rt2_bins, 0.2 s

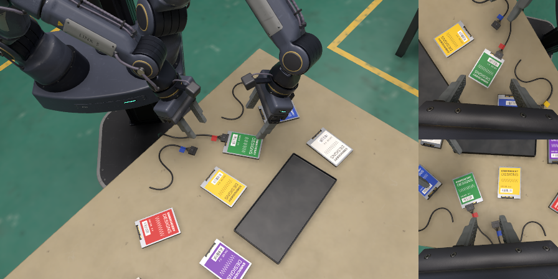R 365 259 116, 24 33 -91, 81 -58 0, 41. L 366 410 112, 4 -38 -92, -99 -12 1, 83. Camera 859 308 878, -51 -2 -86, 10 99 -8

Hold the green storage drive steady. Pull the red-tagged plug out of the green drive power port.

0 122 148 115 135 124 146 160 135 129 116 121 128 99 63
